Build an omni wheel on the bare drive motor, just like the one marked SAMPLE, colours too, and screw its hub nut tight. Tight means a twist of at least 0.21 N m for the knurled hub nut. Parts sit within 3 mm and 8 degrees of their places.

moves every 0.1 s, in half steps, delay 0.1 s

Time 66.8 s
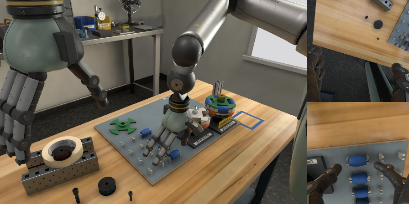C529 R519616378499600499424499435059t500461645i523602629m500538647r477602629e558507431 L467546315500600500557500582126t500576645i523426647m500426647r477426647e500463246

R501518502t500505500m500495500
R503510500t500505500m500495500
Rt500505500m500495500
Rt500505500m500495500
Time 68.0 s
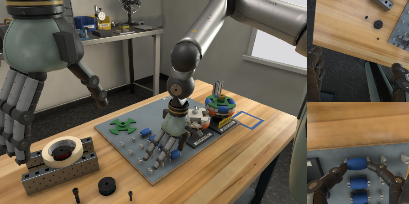C529 R519619378498600498425498434035t500472645i523602630m500525647r477601631e558509431 L467546315500600500557500582126t500576645i523426647m500426647r477426647e500463246

Ri500493506r500494505
Rt500526490i500493505m500460480r500494505
Ri500493505r500493505
Rt500525490r500493504
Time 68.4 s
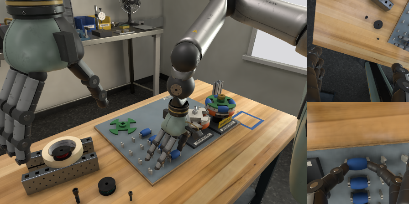C529 R519619378498600498425498434034t500474644i523593637m500525647r477593637e558509431 L467546315500600500557500582126t500576645i523426647m500426647r477426647e500463246

Ri500494504r500493504
R503498500r500493504
R503486500r500493504
R503468500i500498501m500459479r500493504
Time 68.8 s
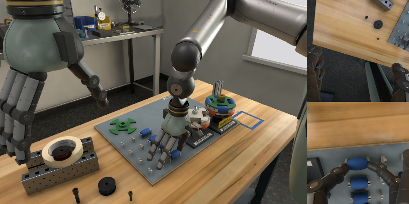C529 R519619378498600498425498434033t500475644i523587641m500526647r477585642e558509431 L467546315500600500557500582126t500576645i523426647m500426647r477426647e500463246

R505446506500508500500
R511430517500518500500
R519418534498526501500t500524491i500498501r500498501e558452524
R528412555498534501500e578450533
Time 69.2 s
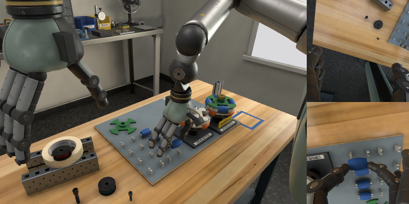C529 R520606381498600499419498441033t500475644i523585642m500526647r477579645e563503433 L467546315500600500557500582126t500576645i523426647m500426647r477426647e500463246

R536420569498540501500e589462537
R540428581500544500500i500498501
R543442587500546500500
R545454590500544500500e600484528
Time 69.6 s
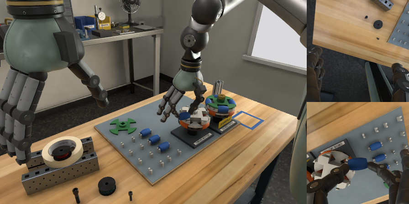C529 R528590397496600499405496469033t500475644i523583643m500526647r477578645e582494441 L467546315500600500557500582126t500576645i523426647m500426647r477426647e500464246

R545470593500542500500i500498501e595484519
R543486587500536500500e582500519
R535510572501528502500e559520520
R527532556501522502500e536528517
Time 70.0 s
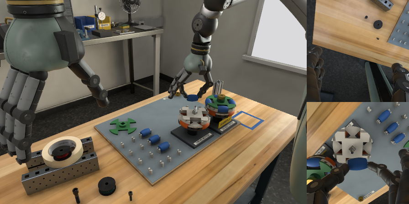C529 R537585416495600499400495498033t500475644i523581644m500526647r477578645e604493446 L467546315500600500557500582126t500576645i523426647m500426647r477426647e500464246

R516542531502514499500
R505536509502506499500
R502522499
hold
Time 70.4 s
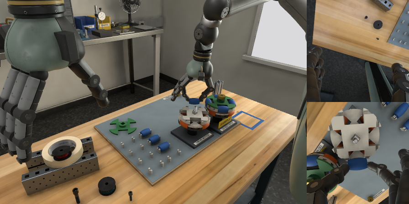C529 R540593422496600500400496507033t500475644i523581644m500526647r477578645e608498449 L467546315500600500557500582126t500576645i523426647m500426647r477426647e500464246

hold
hold
hold
R500502497500502500500
R502506496
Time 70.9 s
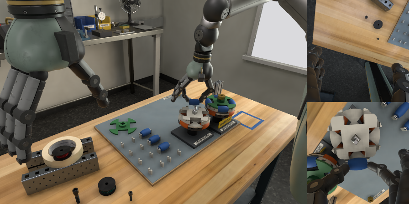C529 R540593422495600501400495507033t500475644i523581644m500526647r477578645e608499449 L467546315500600500557500582126t500576645i523426647m500426647r477426647e500464246

R503508497
R503508497
R502508499
R502508499
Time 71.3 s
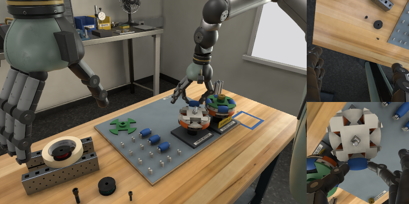C529 R540595421495600500400495508033t500475644i523581644m500526647r477578645e607500450 L467546315500600500557500582126t500576645i523426647m500426647r477426647e500464246

R502508499
R502508499
R502508499
R502506499
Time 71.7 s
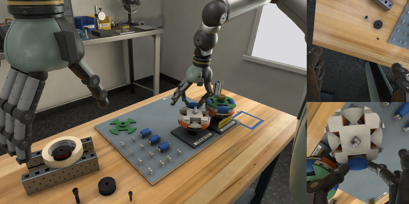C529 R540597422495600501400495508033t500475644i523581644m500526647r477578645e607501450 L467546315500600500557500582126t500576645i523426647m500426647r477426647e500464246

hold
R502500499
Rt500523492i500499500m500458478
hold
Rt500518494m500467485
Rt500506499i500501500m500488497
Rt500499500m500501500
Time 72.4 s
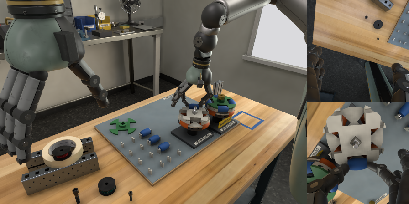C529 R540598421495600500400495508033t500475644i523580644m500526647r477578645e606501450 L467546315500600500557500582126t500576645i523426647m500426647r477426647e500464246

hold
R502496499t500499500m500501500
R502480499t500498500
R499462496t500496500i500506497m500504500r500507496
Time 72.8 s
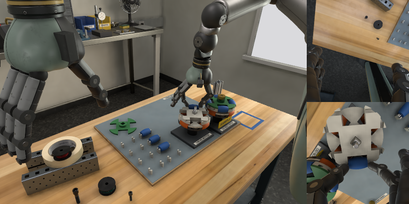C529 R540598421495600500400495508035t500474644i523581644m500527647r477578645e606501450 L467546315500600500557500582126t500576645i523426647m500426647r477426647e500464246

R485454479500490500500t500492500i500512493m500507499r500514492
R466454458500478500500t500491500i500514490m500507499r500517490e461462478
R446472433500466497500t500494501i500511492r500513491e422460467
R430494418502456496500t500496501r500510492
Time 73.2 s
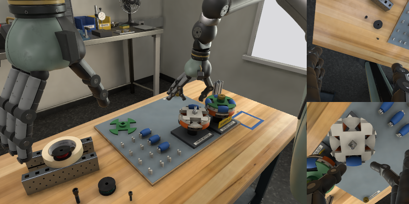C529 R536589417495600500400495500047t500468644i523592638m500533647r477591638e603496447 L467546315500600500557500582126t500576645i523426647m500426647r477426647e500464246

R423516410500450497500i500505496r500504497
R426534413500448497500i500504497r500503497
R438552424502450499500i500504497r500504497e395514451
R450566438502454499500i500504496r500505496e409522455
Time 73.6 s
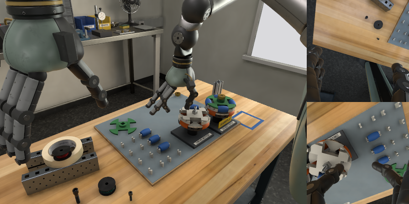C529 R520592399499600499407499464053t500464645i523598634m500535646r477598633e579493438 L467546315500600500557500582126t500576645i523426647m500426647r477426647e500464246

R466570458500464500500i500504497
R479570473500474500500i500504496
R491560489501484502500
R499546498500492503500i500502498
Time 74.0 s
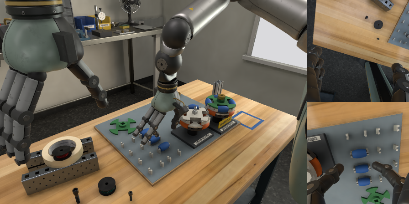C529 R511607389501600500420500439053t500464645i523601631m500535646r477602630e562499430 L467546315500600500557500582126t500576645i523426647m500426647r477426647e500464246

R503524500
hold
hold
R503498500500498500500
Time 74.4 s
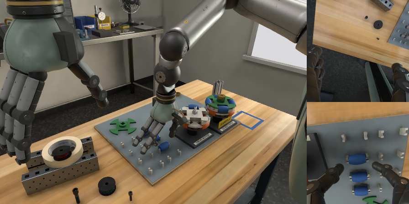C529 R510614388500600500423500437053t500464645i523603629m500535646r477601630e560504430 L467546315500600500557500582126t500576645i523426647m500426647r477426647e500464246

hold
hold
R501512502498498501500t500502500m500498500
R504524502498496504500t500505500m500495500
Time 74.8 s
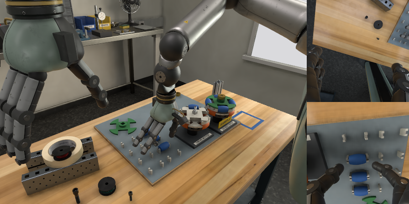C529 R510614388500600500423500436053t500464645i523603629m500535646r477601630e560504430 L467546315500600500557500582126t500576645i523426647m500426647r477426647e500464246

R504524502t500505500
R501518502t500505500m500495500e494508500
R502510499t500505500m500495500
Rt500505500m500495500
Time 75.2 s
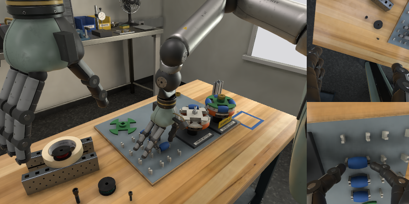C529 R510619388498600499425498434045t500468645i523603629m500530647r477601630e559507431 L467546315500600500557500582126t500576645i523426647m500426647r477426647e500463246

Rt500501500m500495500
Rm500495500
Rt500502500m500499500
Rt500512497i500497503m500485495r500499500
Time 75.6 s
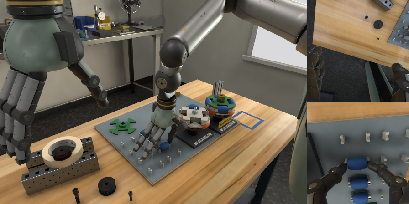C529 R510619388498600499424498434038t500470645i523603629m500526647r477601630e559506431 L467546315500600500557500582126t500576645i523426647m500426647r477426647e500463246

Rt500521493i500494505m500471488r500497503
Rt500527489i500494505m500461481r500494505
Ri500494505r500494505
Ri500494505m500460480r500494505
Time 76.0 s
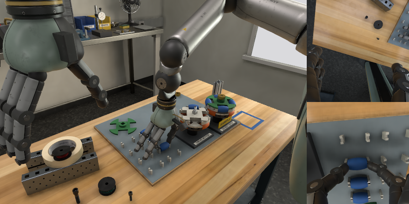C529 R510619388498600499424498435034t500474644i523598633m500526647r477597635e559506431 L467546315500600500557500582126t500576645i523426647m500426647r477426647e500463246

Ri500494505r500494504
Rt500524491i500493505
Rr500497502
Rr500495503
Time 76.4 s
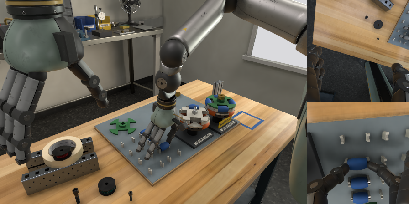C529 R510619388498600499424498434033t500475644i523590639m500526647r477589639e559506431 L467546315500600500557500582126t500576645i523426647m500426647r477426647e500463246

R503492500
R503480500i500498501
R504460502500496500500m500459479r500497501
R508440503498488501500i500497501
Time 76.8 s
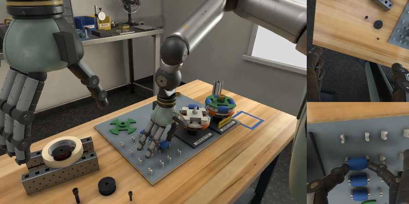C529 R510616388498600499425498434033t500476644i523587641m500526647r477585642e559505431 L467546315500600500557500582126t500576645i523426647m500426647r477426647e500463246

R521422509498478501500i500497502r500497501e541448507
R537412516500468500500i500496502r500496502e557438512
R553412525500462500500i500496502r500495502e575442520
R568424534500460500500e587454528
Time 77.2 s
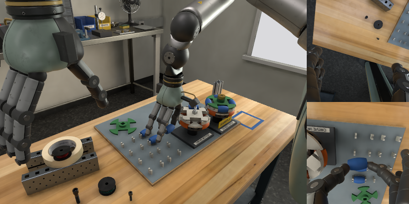C529 R516599391497600498439497421033t500476644i523583643m500526647r477581644e569495433 L467546315500600500557500582126t500576645i523426647m500426647r477426647e500464246

R580438542497456500500e598466532
R590452547497454500500i500498501
R591468548500456500500
R590482547500462500500
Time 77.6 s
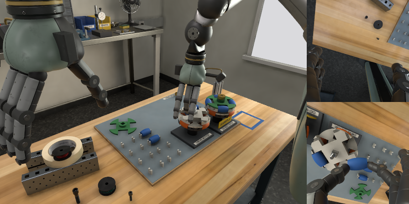C529 R533587400498600496468495405033t500476644i523581644m500526647r477577645e591487440 L467546315500600500557500582126t500576645i523426647m500426647r477426647e500464246

R579500540499470498500
R568518534500476497500e564520519
R546530523502482499500e534518513
R522534510502490499500
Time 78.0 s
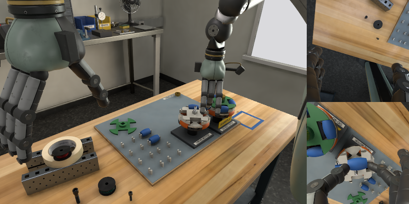C529 R549588408499600495489495401032t500476644i523580645m500526647r477577645e610490445 L467546315500600500557500582126t500576645i523426647m500426647r477426647e500464246

R507528502
R502514499
R502502499500500500500
hold
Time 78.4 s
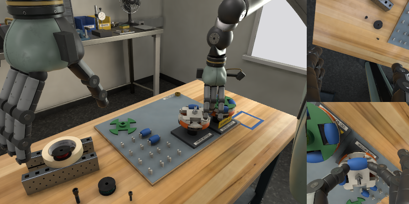C529 R551593409500600495492495400032t500476644i523580645m500526647r477577645e611493447 L467546315500600500557500582126t500576645i523426647m500426647r477426647e500463246

hold
R500500500
R499504498
R499508498e494518508
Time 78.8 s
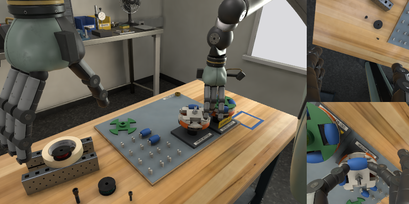C529 R551593409500600495492495400032t500476644i523580645m500526647r477577645e611493447 L467546315500600500557500582126t500576645i523426647m500426647r477426647e500463246

R500508500e495524510
R500508500e494518508
R502508499
R503508497
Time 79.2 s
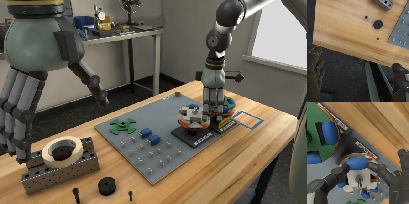C529 R550596409500600495492495400032t500476644i523580645m500526647r477577645e610497449 L467546315500600500557500582126t500576645i523426647m500426647r477426647e500464246

R502506499
R502508499
R502508499
R502506499
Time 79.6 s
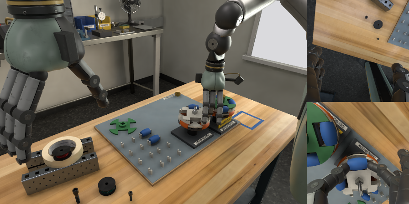C529 R550598409500600495492495400032t500476644i523580645m500526647r477577645e609498449 L467546315500600500557500582126t500576645i523426647m500426647r477426647e500463246

hold
hold
Rt500517495i500499500m500467486
Rt500506499m500488497
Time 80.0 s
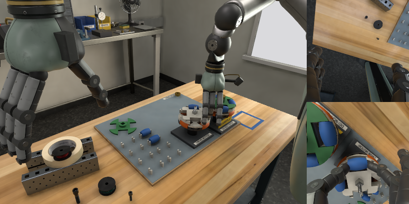C529 R550598409500600495492495400033t500476644i523580645m500526647r477577645e609498449 L467546315500600500557500582126t500576645i523426647m500426647r477426647e500463246

Rt500499500i500501500m500501500
R502496499i500501500
R502480499t500499500m500501500
R499464498t500499500
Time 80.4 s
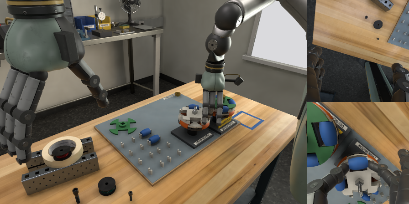C529 R550597409500600495492495400035t500474644i523580645m500527647r477577645e609498449 L467546315500600500557500582126t500576645i523426647m500426647r477426647e500463246

R481460493500508500500t500495501i500510494m500504500r500511494
R457464487500518500500t500491501i500513492m500507500r500517491
R432484482502528499500t500491501i500513492e432474479
R412504478503536500500i500513491m500504499r500512492
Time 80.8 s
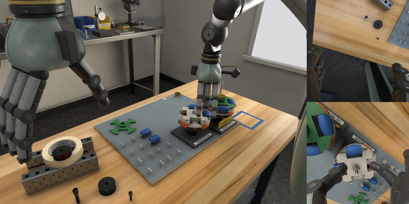C529 R544590408499600495483495402045t500469645i523590639m500532647r477590639e606494447 L467546315500600500557500582126t500576645i523426647m500426647r477426647e500463246

R405516476503542500500t500496500i500510492r500509493
R405524476503548500500i500507494r500508494
R411532476503548500500
R415538478503546500500i500504496r500502498
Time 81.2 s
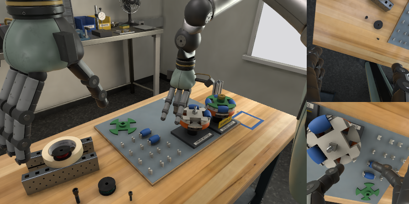C529 R523594403499600498451498413052t500464645i523599632m500534646r477602630e585493441 L467546315500600500557500582126t500576645i523426647m500426647r477426647e500464246

R421544481503542500500e415530465
R430548483500536500500r500502498e427534467
R447550487500528500500r500503497e444536474
R465548493501520502500
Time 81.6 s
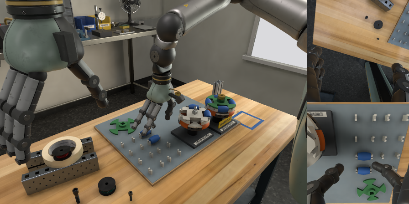C529 R506605399500600499428500431053t500464645i523600632m500534646r477600632e566500434 L467546315500600500557500582126t500576645i523426647m500426647r477426647e500463246

R483542496501512502500
R497534500501506502500r500504497
R501520502
Rr500502498
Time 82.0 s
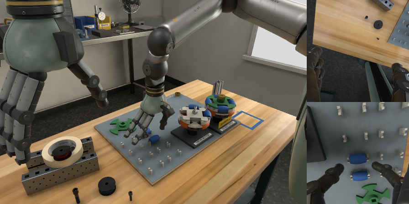C529 R502613398500600500422500437053t500464645i523600632m500534646r477602630e559506431 L467546315500600500557500582126t500576645i523426647m500426647r477426647e500464246

hold
hold
R503512500497496503500t500503500i500503497m500497500
R502524499494492505500t500505500m500495500
R503526500
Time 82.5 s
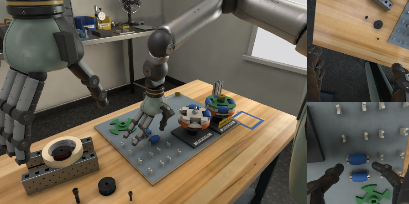C529 R502615398499600500423499436052t500464645i523599632m500534646r477603629e560508432 L467546315500600500557500582126t500576645i523426647m500426647r477426647e500464246

R503518500t500505500m500495500
R502510499t500505500m500495500
R502502499501498502500t500505500m500495500
Rt500499500m500495500
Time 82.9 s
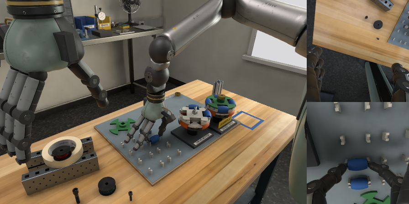C529 R502619398498600498425497434041t500469645i523599632m500528646r477603629e560511433 L467546315500600500557500582126t500576645i523426647m500426647r477426647e500464246

R502498499500500500500t500499500m500495500
Rt500506499i500503497m500492498r500499501
R503500500t500517495i500501499m500478492r500495504
Rt500526491i500498502m500465484r500494505
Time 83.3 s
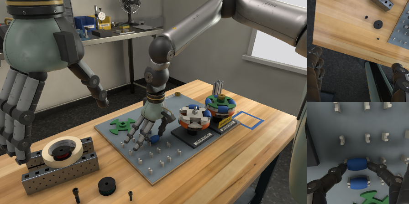C529 R502619398498600498425497434038t500469645i523599633m500525647r477603629e560511433 L467546315500600500557500582126t500576645i523426647m500426647r477426647e500464246

Rt500526490i500495504m500462481r500494505
Rt500526490i500494504m500461480r500494505
Ri500494504r500494505
Ri500495503r500493505
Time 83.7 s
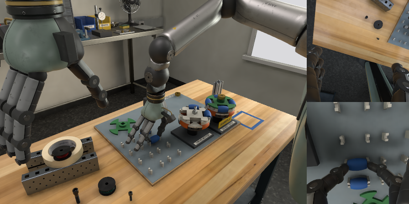C529 R502619398498600498425497434034t500474644i523593637m500525647r477596635e560511433 L467546315500600500557500582126t500576645i523426647m500426647r477426647e500464246

Ri500493504m500460480r500493504
R503498500
R503486500i500494504r500495503
R504468502500498500500t500524491i500494503r500493504
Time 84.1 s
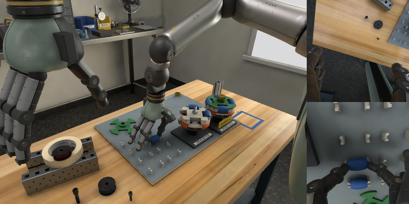C529 R502619398498600498425497434033t500474644i523586641m500525647r477587640e560511433 L467546315500600500557500582126t500576645i523426647m500426647r477426647e500464246

R508444503498486501500e517464501
R519428507498470501500i500499500m500459479e529448504
R540418519498454501500i500498501r500498501e550442512
R559416529498440501500e571440521
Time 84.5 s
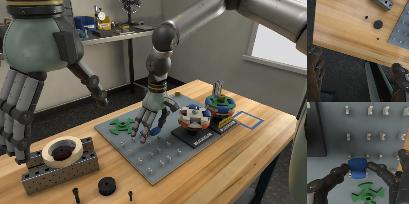C529 R504609399497600497433496426033t500475644i523580644m500526647r477581644e564503434 L467546315500600500557500582126t500576645i523426647m500426647r477426647e500463246

R571426537498436501500
R575442538498440501500
R574460537500450500500
R564478532500462500500
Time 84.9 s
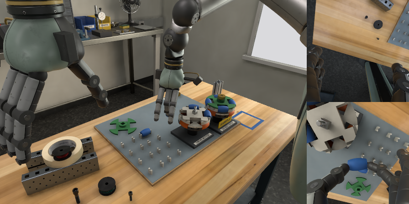C529 R518593406498600495472494404033t500475644i523579645m500526647r477580644e582492439 L467546315500600500557500582126t500576645i523426647m500426647r477426647e500463246

R541502520499478498500
R522522510500490497500
R508520503502496499500
hold
